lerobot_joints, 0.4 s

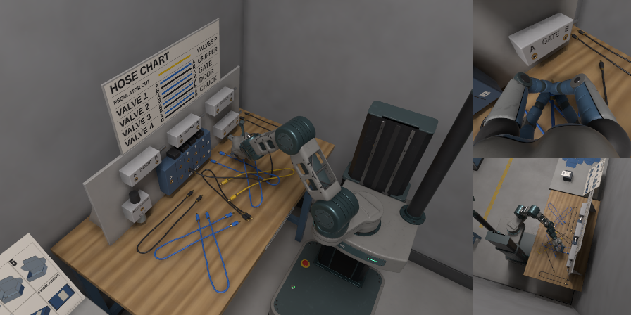R joints 25 79 38 106 24 -13 158, -58 -590 100, -55 -59 -58, -23 79 -57, 10, tips 0 -11 151, 6 0 149, 0 19 155, -18 0 154. Torso joints 580. Base. Camera 967 29 1146, -62 -38 -69, -53 85 1
{"j1.pos": 24.8, "j2.pos": 79.4, "j3.pos": 37.9, "j4.pos": 105.5, "j5.pos": 23.7, "j6.pos": -12.9, "j7.pos": 158.4, "grip.pos": 6, "thumb_x.pos": 0.0, "thumb_y.pos": -10.9, "thumb_z.pos": 151.3, "index_x.pos": 6.1, "index_y.pos": 0.0, "index_z.pos": 148.9, "middle_x.pos": 0.0, "middle_y.pos": 18.5, "middle_z.pos": 155.1, "ring_x.pos": -17.6, "ring_y.pos": 0.0, "ring_z.pos": 154.3, "t1.pos": 580.2, "forward.pos": 0.0, "left.pos": 0.0, "turn_left.pos": 0.0}

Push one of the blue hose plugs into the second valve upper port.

{"j1.pos": 20.3, "j2.pos": 81.8, "j3.pos": 27.9, "j4.pos": 112.4, "j5.pos": 13.6, "j6.pos": -13.7, "j7.pos": 147.9, "grip.pos": 0, "thumb_x.pos": 0.0, "thumb_y.pos": 0.5, "thumb_z.pos": 144.5, "index_x.pos": -9.9, "index_y.pos": 0.0, "index_z.pos": 136.9, "middle_x.pos": 0.0, "middle_y.pos": -13.5, "middle_z.pos": 133.8, "ring_x.pos": 12.3, "ring_y.pos": 0.0, "ring_z.pos": 134.8, "t1.pos": 580.2, "forward.pos": -0.1, "left.pos": 0.0, "turn_left.pos": 0.0}
